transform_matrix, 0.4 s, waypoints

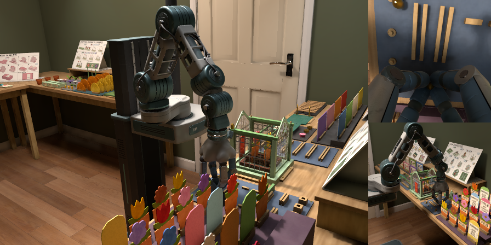R 418 -240 47, 1 0 -100, 78 -62 1, 8, tips 0 -13 157, 14 0 157, 0 14 157, -13 0 158. Base. Camera 868 -980 552, -58 75 -32, 80 60 -4
matrix: 0.623 0.782 0.007 0.418 0.783 -0.623 -0.002 -0.240 0.003 0.007 -1.000 0.047; gripper: 0.008; thumb: 0.000 -0.013 0.157; index: 0.014 0.000 0.157; middle: 0.000 0.014 0.157; ring: -0.013 0.000 0.158
base: 0.000 0.000 0.000

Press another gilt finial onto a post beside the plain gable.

matrix: 0.550 0.835 -0.002 0.474 0.835 -0.550 -0.001 -0.138 -0.002 -0.001 -1.000 0.145; gripper: 0.000; thumb: 0.000 -0.006 0.153; index: 0.002 0.000 0.151; middle: 0.000 0.002 0.150; ring: 0.001 0.000 0.150
